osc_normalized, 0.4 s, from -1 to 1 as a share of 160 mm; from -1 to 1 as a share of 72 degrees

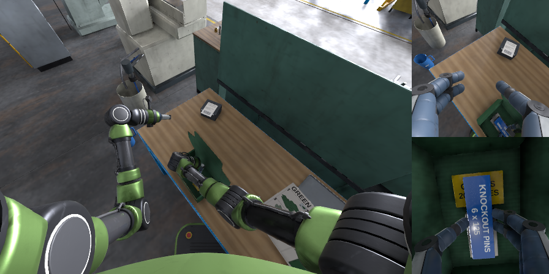R 436 57 858, -11 -9 -99, -60 80 0, 35, tips 0 -26 145, 12 26 146, -12 26 146. L 617 217 1164, 63 -12 -76, -11 -99 7, 51, tips 0 35 145, 12 -34 147, -12 -34 146. Base. Head 0 58. Camera 103 2 1804, 53 0 -85, 0 -100 0

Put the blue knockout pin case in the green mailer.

[0.000, 0.000, 0.000, 0.000, 0.000, 0.000, 0.29, 0.000, -0.048, 0.008, 0.000, 0.047, 0.006, 0.000, 0.053, 0.004, 0.000, 0.000, 0.000, 0.000, 0.000, 0.000, 0.18, 0.000, 0.000, 0.000, 0.000, 0.000, 0.000, 0.000, 0.000, 0.000, 0.000, 0.000, 0.000, 0.000, 0.000]
